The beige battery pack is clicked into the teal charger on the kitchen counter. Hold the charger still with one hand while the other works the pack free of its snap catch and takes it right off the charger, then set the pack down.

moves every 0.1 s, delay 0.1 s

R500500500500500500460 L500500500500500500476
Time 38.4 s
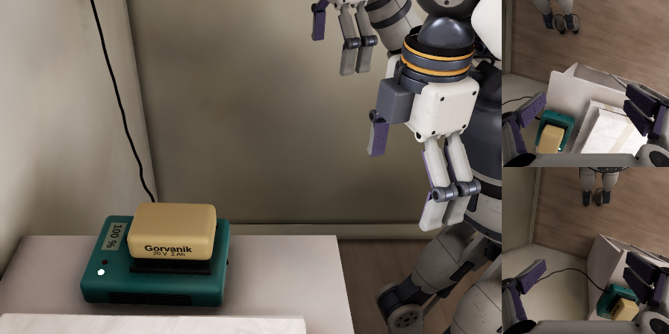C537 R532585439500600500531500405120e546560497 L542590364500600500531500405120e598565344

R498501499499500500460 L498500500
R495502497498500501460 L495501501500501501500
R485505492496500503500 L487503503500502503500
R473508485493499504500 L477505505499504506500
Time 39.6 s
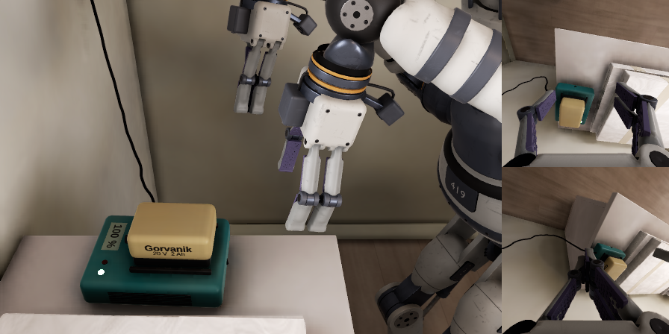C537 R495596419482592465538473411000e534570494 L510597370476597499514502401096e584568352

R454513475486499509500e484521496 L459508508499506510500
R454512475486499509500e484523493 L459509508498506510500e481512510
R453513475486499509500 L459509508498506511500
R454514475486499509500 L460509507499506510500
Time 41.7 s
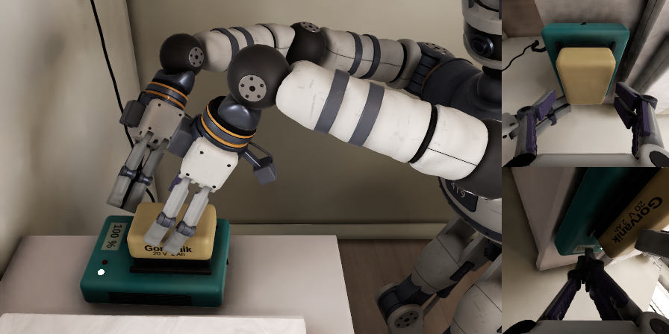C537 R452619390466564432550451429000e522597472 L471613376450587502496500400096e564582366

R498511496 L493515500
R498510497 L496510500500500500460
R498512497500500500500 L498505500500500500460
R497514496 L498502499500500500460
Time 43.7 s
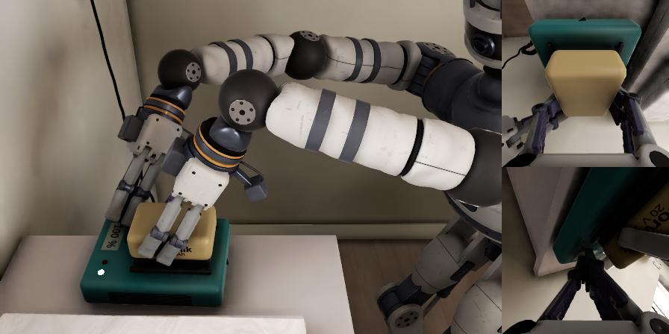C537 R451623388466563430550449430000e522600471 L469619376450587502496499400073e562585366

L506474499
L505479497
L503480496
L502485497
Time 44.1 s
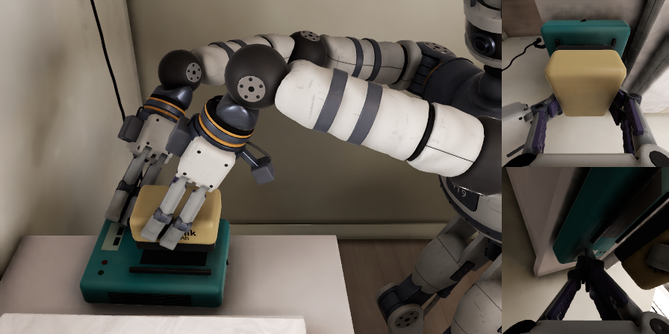C537 R451623388465562430551450430000e522600471 L471610376450586503495500400073e564582368

L500493498
hold
hold
hold
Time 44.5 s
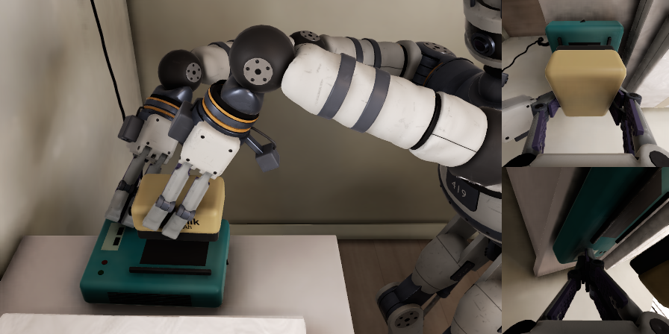C537 R451623388465562430551450430000e522600471 L472606376450586503495500400073e564581369

hold
hold
L498500498
L496501497
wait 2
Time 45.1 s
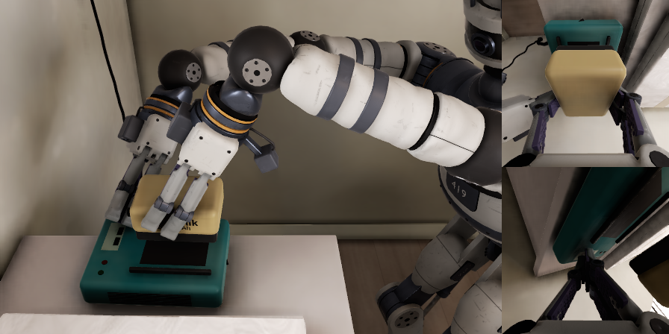C537 R451623388465562430551450430000e522600471 L472606375450586503495500400073e563582371

hold
R498510498 L502500498
R499503500 L508501498e510495479
R501491504 L521500496
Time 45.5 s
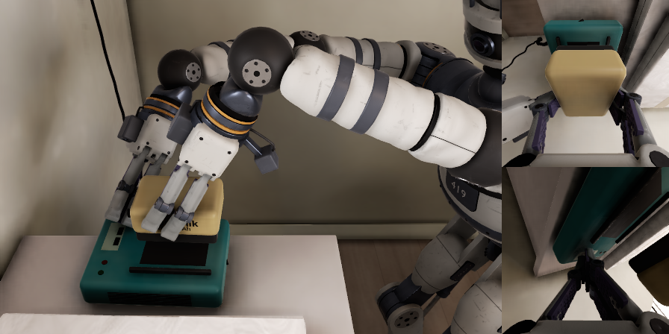C537 R451623388466563430550450430000e522600471 L473606375449586502495500400073e564581369

R504478508 L535499497
R508466514e500484514 L547497497
R511468519 L552500497
R513477528 L550504496e537494465
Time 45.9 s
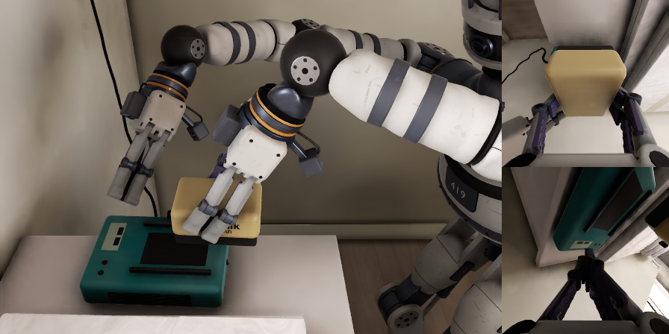C537 R454613392465564431551451429000e522595474 L488606374448585502495499400073e576575352

R518487536500500500540 L545509496
R523494543500500499540 L534517498e522507476
R524498544500499499540 L522528498e511515479
R521502540500499499540 L510535499e502518484
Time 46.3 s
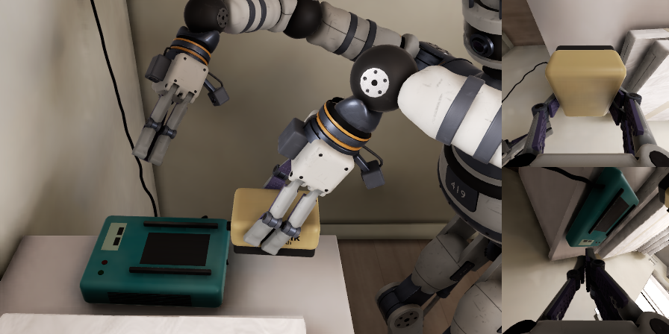C537 R462607408464563431550451429007e522590495 L504611372448586502495500400073e591575339

R517502532501499499540 L503537500
R511502521501499499540 L501535500
R505501510501499499540 L501529500
R502502503500500499521 L501522499
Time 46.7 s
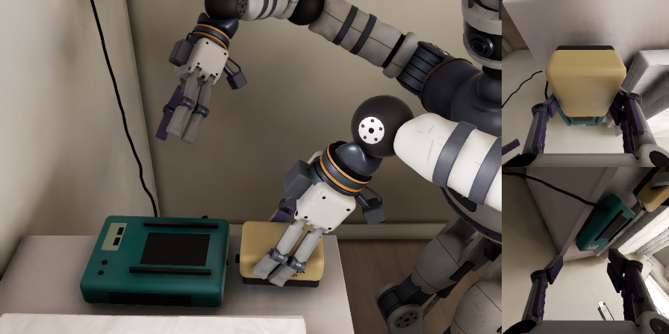C537 R468607420465563431551451429089e525589512 L506626372449586502495500400073e591581334

R500502500500500499500 L500514500
R500501500 L500508500
L500506500
L501504500
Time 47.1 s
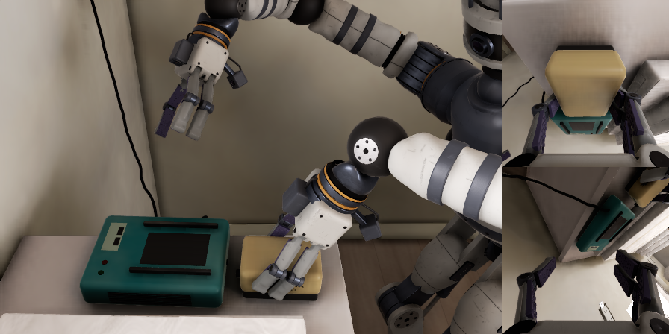C537 R468607420465564431550451429096e525589513 L506631372449586502495500400073e591583333

hold
hold
hold
L500505500501500500522
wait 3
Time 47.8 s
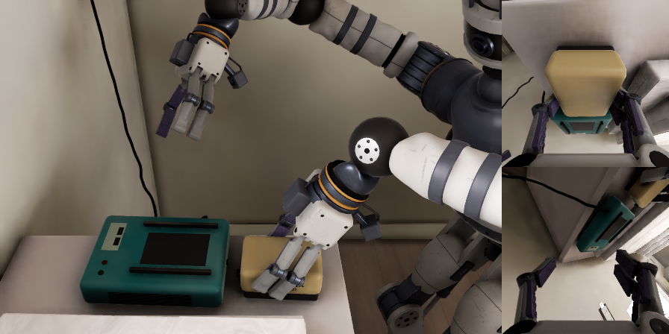C537 R468608420465564431550451429096e525589512 L506631372449586502495499400073e591583333

hold
hold
L500499500
L500496500
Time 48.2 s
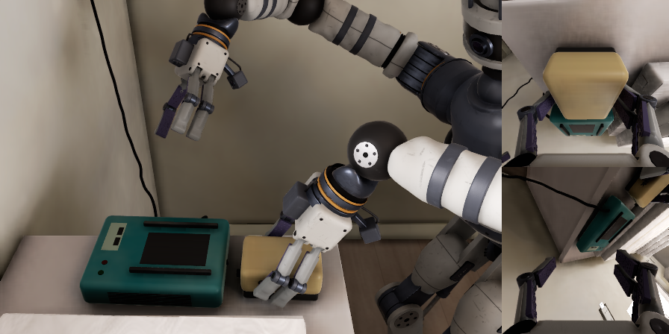C537 R468608420465564431550451429096e525589512 L506632372449586503495500400096e591583332

L500491500
L500480500e499496503
L501470500
L504467499
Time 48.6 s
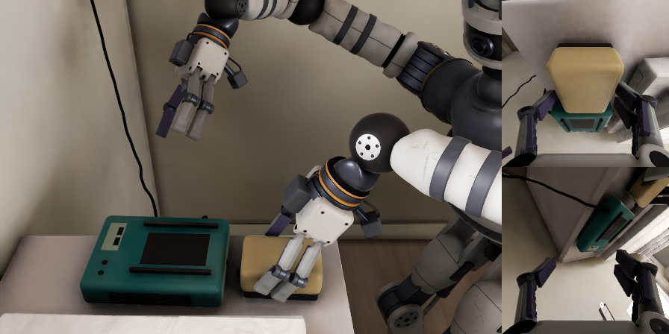C537 R468608420465564431550451429096e525589512 L506628372449586503495500400096e591582333

L510470500
L521477499e514495496
L531484499e517505488
L535489498e516512484
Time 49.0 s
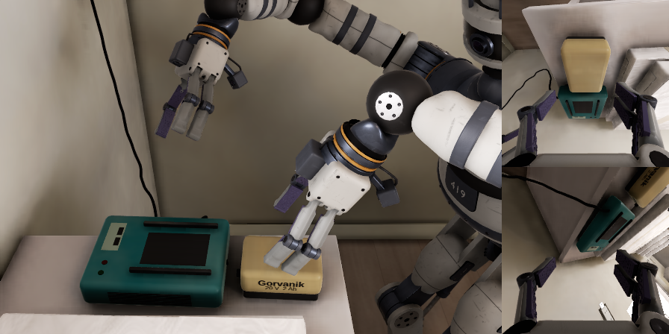C537 R468608420465564431550451429096e525589512 L511615372449586503495500400096e595578333

L533491498e515511486
L522495498e510506492
L512498499e504504496
Le500502499
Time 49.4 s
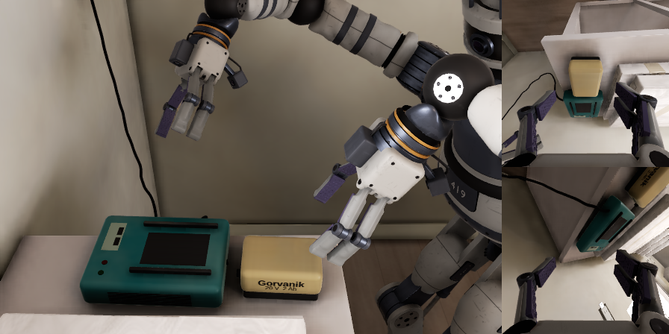C537 R468608420465564431550451429096e525589513 L524611371449586502495500400096e602583327

hold
L500501500500500499500
hold
hold
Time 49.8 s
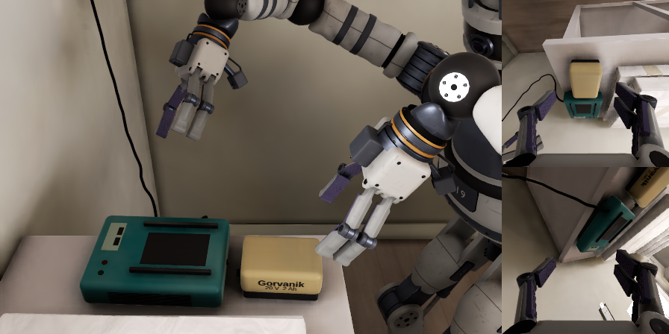C537 R468608420465564431550451429096e525589512 L525611371449586503495500400096e602583327

hold
L501500501
L502499501
L502499501
hold
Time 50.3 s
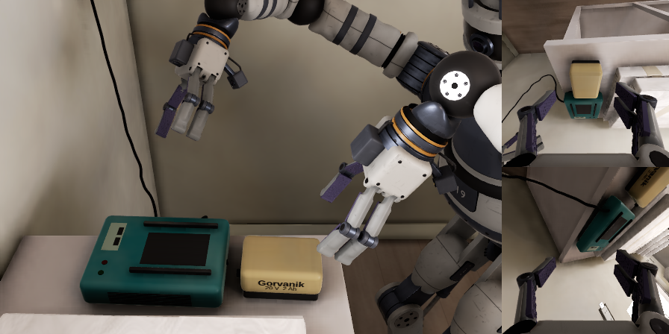C537 R468608420465564431550451429096e525589512 L525611371450586503495500400096e602583327

hold
hold
hold
hold
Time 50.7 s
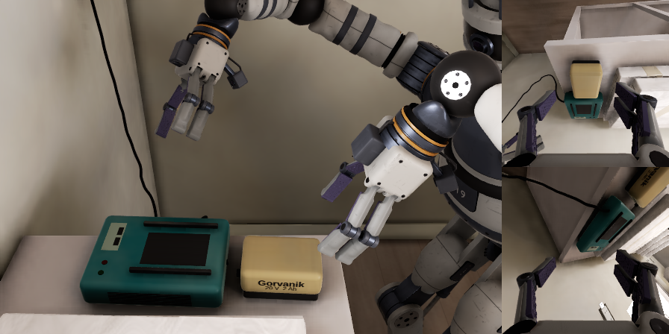C537 R468608420465564431550451429096e525589512 L525611372450586503495500400096e602583327

hold
hold
hold
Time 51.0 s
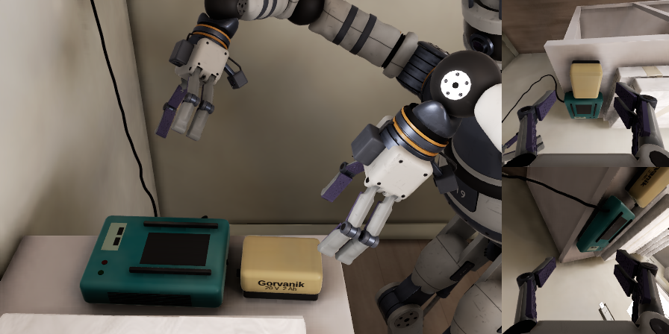C537 R468608420465564431550451429096e525589512 L525611372450586503495500400096e602583327

hold
hold
hold
hold
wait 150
done
